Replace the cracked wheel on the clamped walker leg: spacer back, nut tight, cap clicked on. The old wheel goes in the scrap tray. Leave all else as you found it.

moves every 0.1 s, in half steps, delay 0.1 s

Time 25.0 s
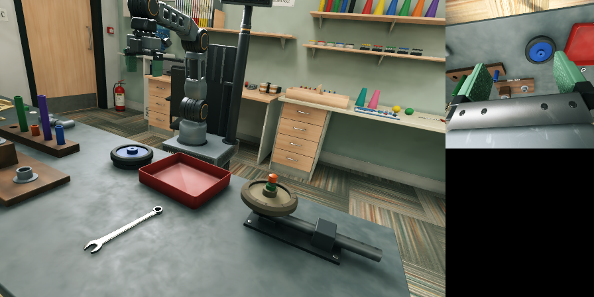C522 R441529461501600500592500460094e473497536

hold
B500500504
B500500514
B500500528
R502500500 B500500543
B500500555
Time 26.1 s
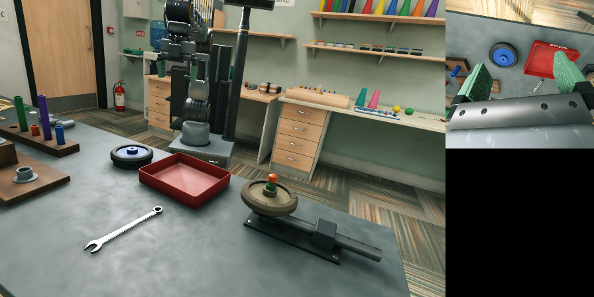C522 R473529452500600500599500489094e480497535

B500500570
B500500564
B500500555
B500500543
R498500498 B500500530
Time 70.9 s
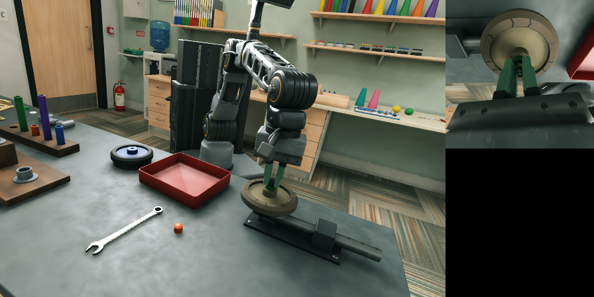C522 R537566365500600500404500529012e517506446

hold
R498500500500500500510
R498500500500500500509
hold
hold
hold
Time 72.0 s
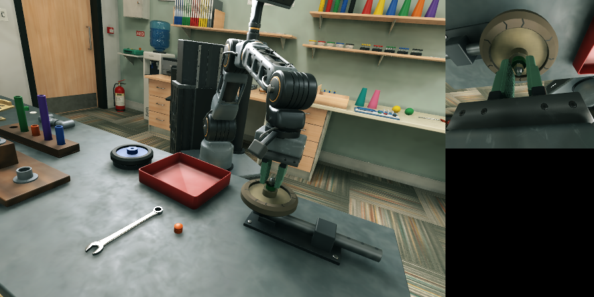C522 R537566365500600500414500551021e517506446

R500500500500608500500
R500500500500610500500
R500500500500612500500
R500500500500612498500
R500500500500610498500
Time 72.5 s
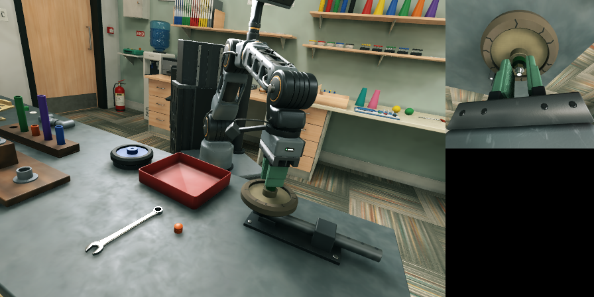C522 R537565365500600500497500600021e517506446

R500500500500610500500
R500500500500612500500
R500500500500612500500
R500500500500612500500
R502500500500612500500
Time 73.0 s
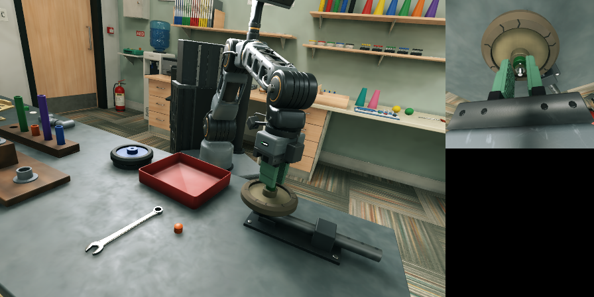C522 R537565365500600500584500554021e517506446

R500500500500610498500
R500500500500610498500
R500500500500612500500
R500500500500612500500
R500500500500610500500
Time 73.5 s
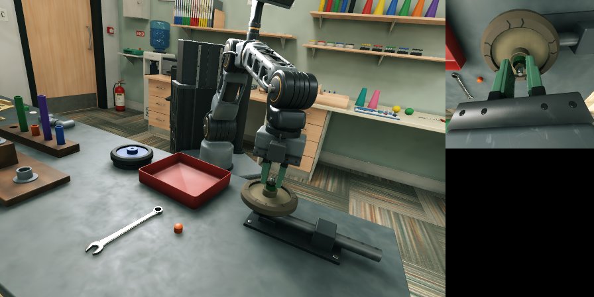C522 R537566365500600500590500456021e517506446

R500500500500610500500
R500500500500612500500
R500500500498612498500
R500500500498612498500
R500500500500612500500
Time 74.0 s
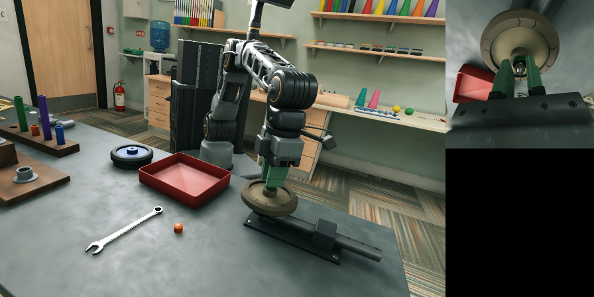C522 R537566365500600500508500400021e517506446

R500500500500608500500
R500500500500602500500
R500498500500582498500
R500500500500544500500
R500500500500514500500
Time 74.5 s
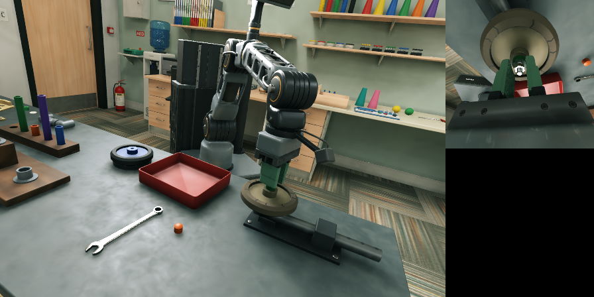C522 R537565365500600500429500429021e517506446

hold
R500500500500500500479
hold
R500500500
hold
hold
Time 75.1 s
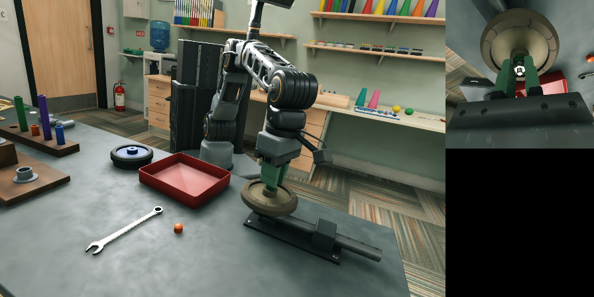C522 R537566365500600500428500431013e517506446

hold
R500500500500484500500
R500500500500450500500
R500500500500416500500
R500500500500398500500
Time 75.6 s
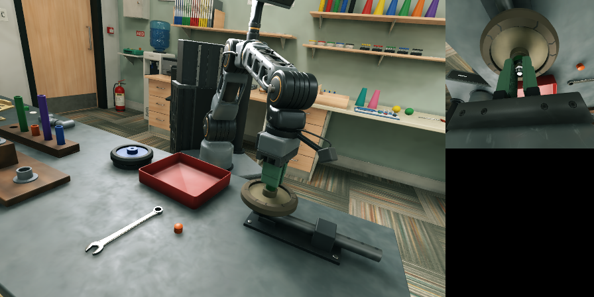C522 R537566365500600500440500420012e517506446

R500500500500392500500
R500500500500390500500
R500500500500388502500
R500500500500388502500
R500500502500388502500
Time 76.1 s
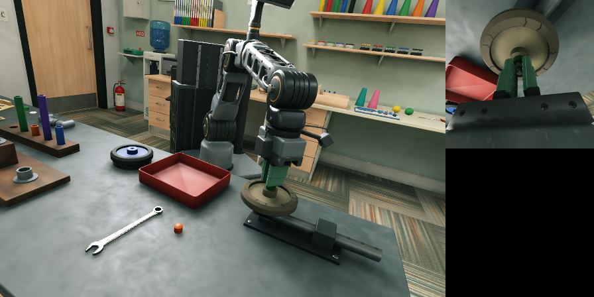C522 R537565364500600500543500410012e517506446

R500500502500390500500
R500500502500390500500
R500500502500388502500
R498500502500388502500
R498500502500388502500
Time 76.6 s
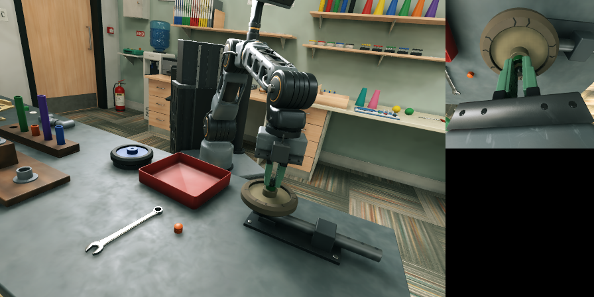C522 R537565364500600499600499491012e517506446

R498500502500388502500
R498500502500390502500
R498500502500390502500
R498498502500388502500
R498498502500388502500
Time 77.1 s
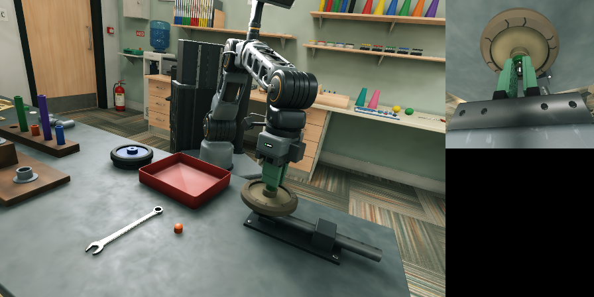C522 R537565364501600500559500580012e517506446

R498498502500390502500
R498498502500390502500
R498498500500388502500
R498498500500388502500
R498498500498388502500
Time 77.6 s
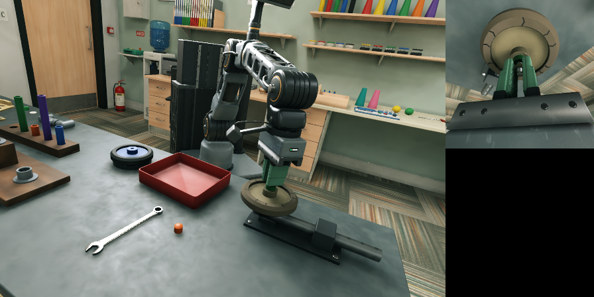C522 R537565365501600500462500592012e517506446

R498498500498392502500
R498498500500398502500
R498498500500416500500
R498498500500454500500
hold
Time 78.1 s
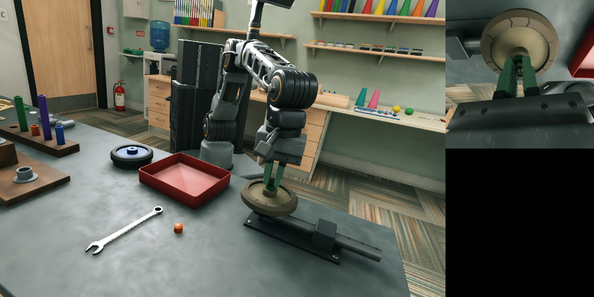C522 R537565365501600500404500530012e517506446

hold
R498500500500502500510
R498500500500502500509
hold
hold
hold
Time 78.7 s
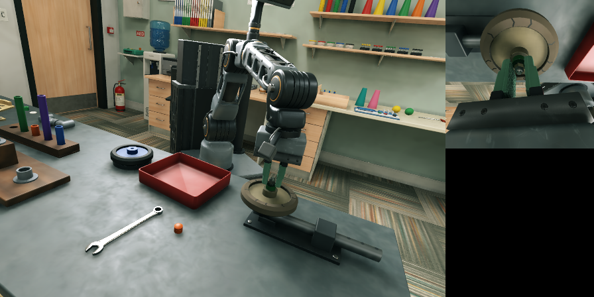C522 R537565365500600500404500528021e517506446

hold
R500500500500502500500
R500500500500532500500
R500498500500570500500
R500498500500594500500
R500500500500606500500
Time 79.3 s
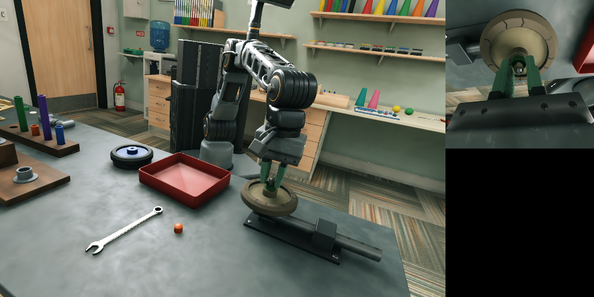C522 R537565365500600500414500551021e517506446

R500500500500610500500
R500500500500612500500
R500500500500612500500
R500500500500610500500
R500500500500610500500
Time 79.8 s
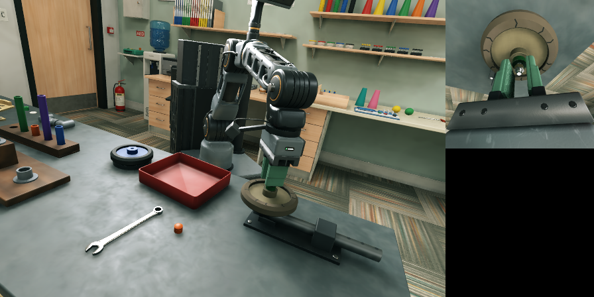C522 R537565365500600500497500600021e517506446

R500500500500612498500
R500500500500612498500
R500500500500612500500
R500500500500612500500
R500500500500610500500
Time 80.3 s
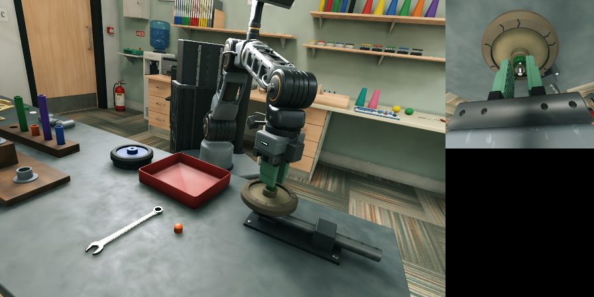C522 R537565365501600500578500563021e517506446

R500500500500610500500
R500500500500612500500
R500500500500612498500
R500500500500610498500
R500500500500610500500
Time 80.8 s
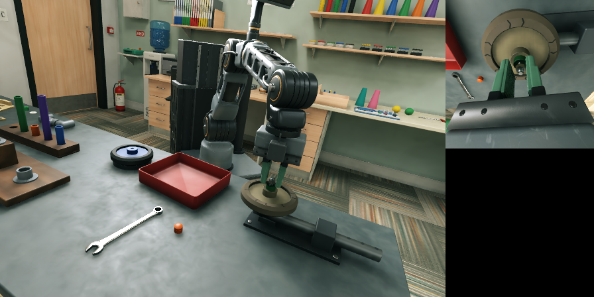C522 R537565365500600500590500456021e517506446

R500500500500612500500
R500500500500612500500
R500500500500612500500
R500500500500612500500
R500500500498610500500
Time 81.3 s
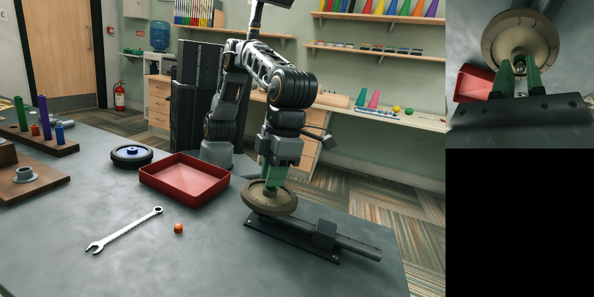C522 R537565365500600500519500402021e517506446

R500500500498606500500
R500500500500596498500
R500500500500564498500
R500500500500526500500
hold
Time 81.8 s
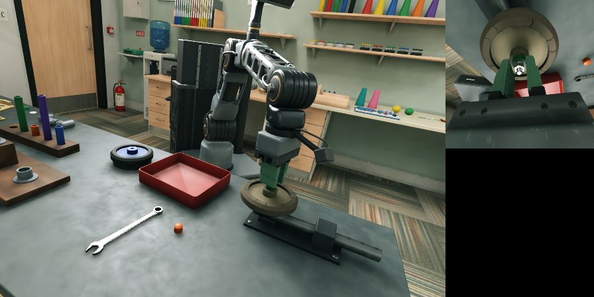C522 R537565365500600500429500429021e517506447

R500500500500500500479
hold
hold
hold
hold
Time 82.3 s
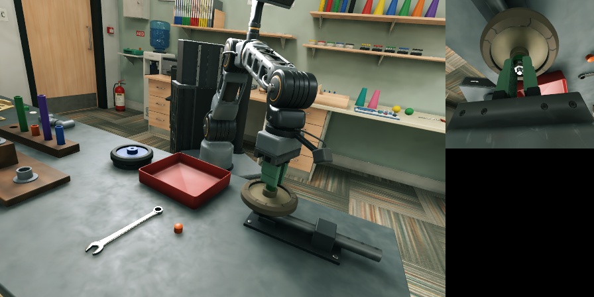C522 R537565365500600500428500431013e517506447

hold
R500498500500498500500
R500498500500472500500
R500498500500436500500
R500498500500410500500
R500498500500396502500
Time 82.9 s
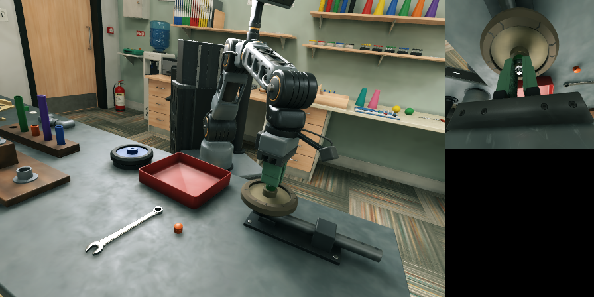C522 R537565365500600500452500412012e517506447

R500498500500390502500
R500498500500388500500
R500498500500388500500
R500498502500390502500
R500498502500390502500
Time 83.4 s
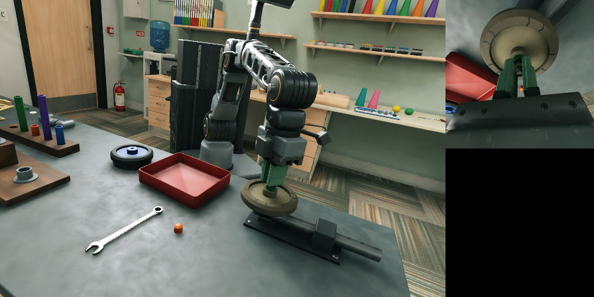C522 R537565364500600500541500409012e517506446

R500498502500388502500
R500498502502388502500
R500498502502388502500
R500498504500390502500
R498498504500390502500
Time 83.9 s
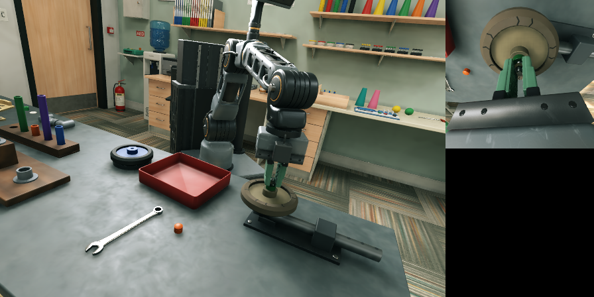C522 R537565364500600500600500498012e517506446

R498498504502388502500
R498498502502388502500
R498498502500388502500
R498498502500388502500
R496498502500390502500
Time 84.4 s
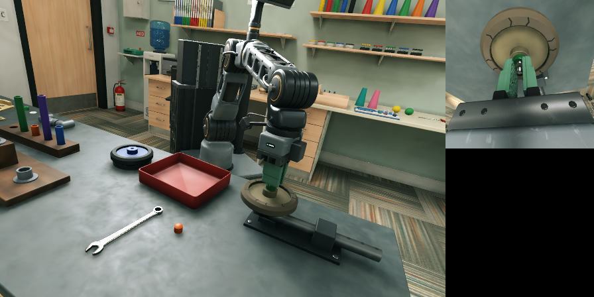C522 R537565364501600500553500585012e517506446

R496498502500390502500
R496498502500396502500
R496498500500408502500
R498498500500442502500
R498496500500478502500
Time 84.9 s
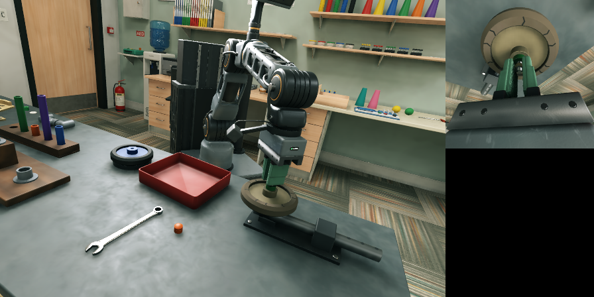C522 R537565365501600500465500594012e517506446

R498496500500496500500
hold
hold
R498486500
R496474498500502500500
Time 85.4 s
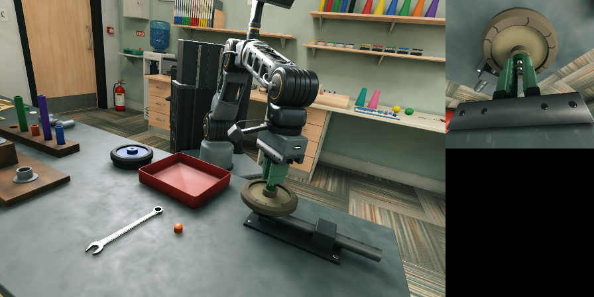C522 R537564365501600500461500592012e517506446

R489466495500514500500
R483468490500526500500
R470478479500538500500
R454488469500546500500
R437496457500560500500
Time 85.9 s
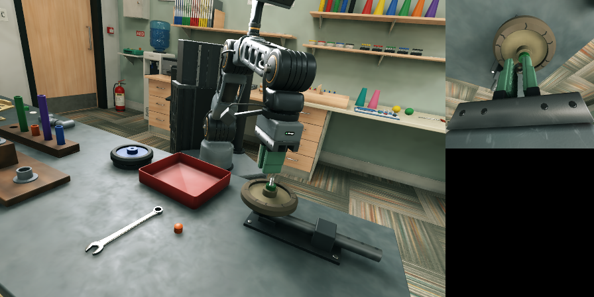C522 R532557361501600500482500598012e516506445

R426502448500570500500
R419514442500576500500
R422530444500578500500
R435554453500580502500
R450576463498580502500
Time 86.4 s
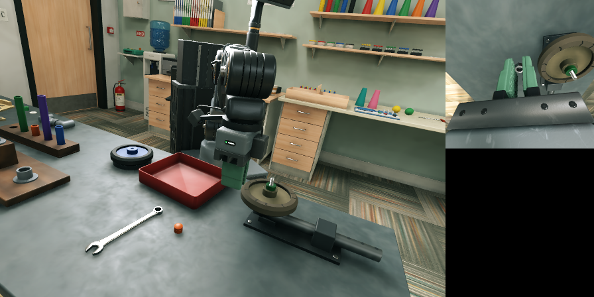C522 R513561347501600501547499588012e510514433

R469590477498578500500
R485594490498576500500
R496588496500568500500
R500574500500556500500
R500552500500540500500
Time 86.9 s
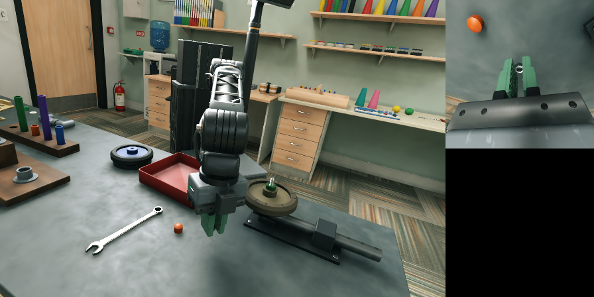C522 R507584343500600500592500539012e507520427

R500534502500524500500
R500522500500512500500
R500516500
hold
hold
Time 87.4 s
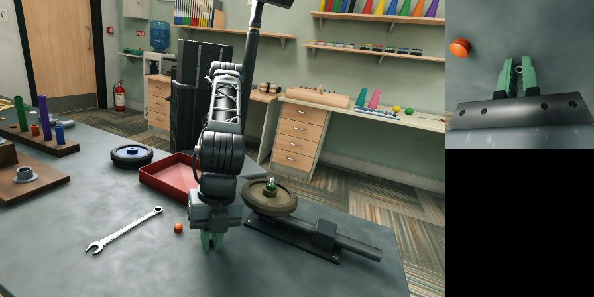C522 R507592343500600500597500523012e507522425

R500502500
hold
R500502500500498500513
hold
hold
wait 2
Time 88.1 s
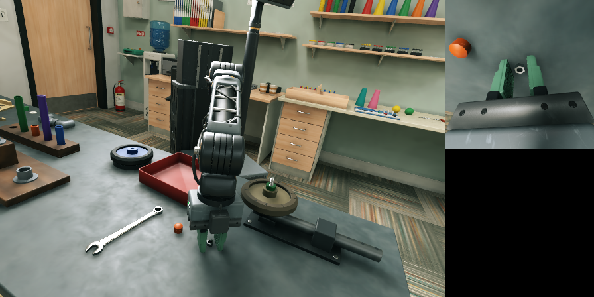C522 R507592343500600500597500524025e507522425

hold
R502498500
R500486500
R500470500500500500509
R500446500
R502424500
R506406503
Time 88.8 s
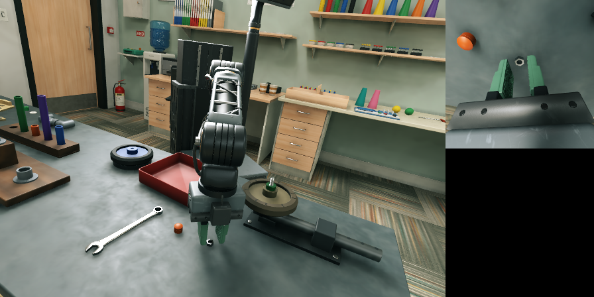C522 R507588343500600500597500524025e507520426

R513400511
R533408525
R550424537
R570450549500502500500
R578474556
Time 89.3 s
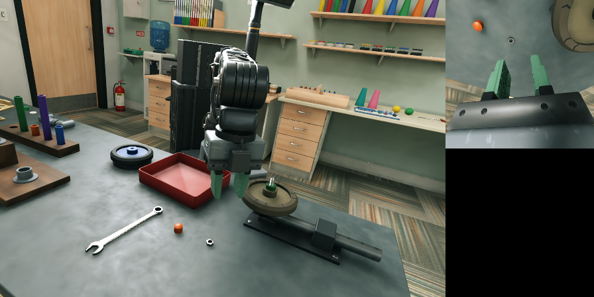C522 R513562348500600500597500524034e510515432

R583490559
R581500558
R565512545
R546522531
R522532516
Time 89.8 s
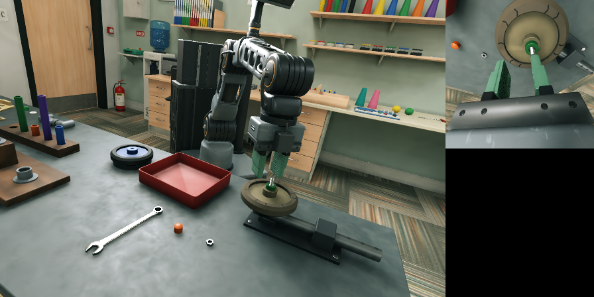C522 R532559362500600500597500524034e516506445

R507538505
R500536500
R500528500
R500516500
hold
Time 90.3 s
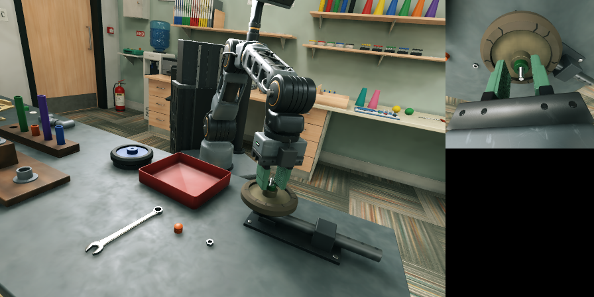C522 R537568365500600500597500523034e517506446

hold
R500498500500500500466
hold
hold
R500500500
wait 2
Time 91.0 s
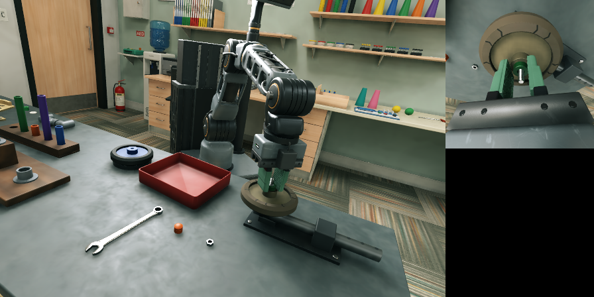C522 R537569365500600500597500523025e517506446

hold
hold
R498490500
R498478500
R498462500
R496454498
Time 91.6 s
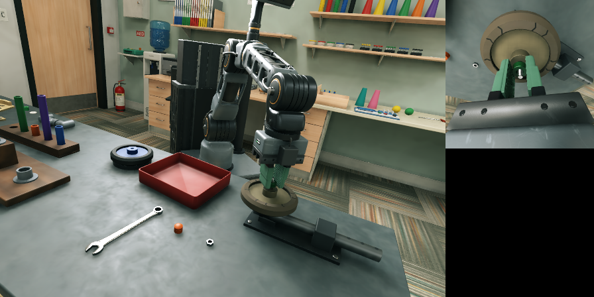C522 R537567365500600500597500523021e517506446

R490456497
R477464494
R457476491
R434486483
R413500477
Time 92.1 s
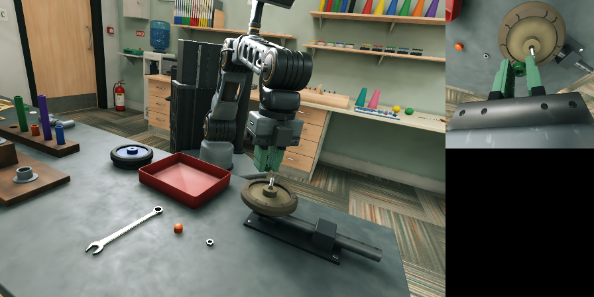C522 R530556363500600500597500523021e515505446

R403512474
R403534476
R415554479
R440578486
R463596492
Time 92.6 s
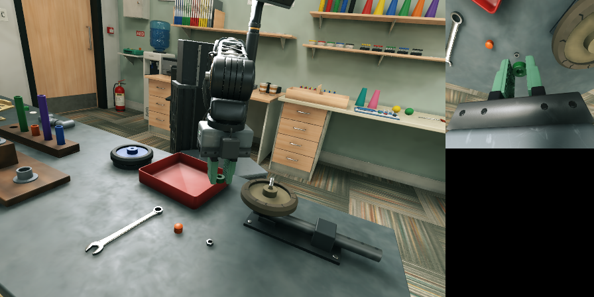C522 R506565357500600500597500523021e508508442

R483602496
R494596499
R500572500
R500548500
R502530500
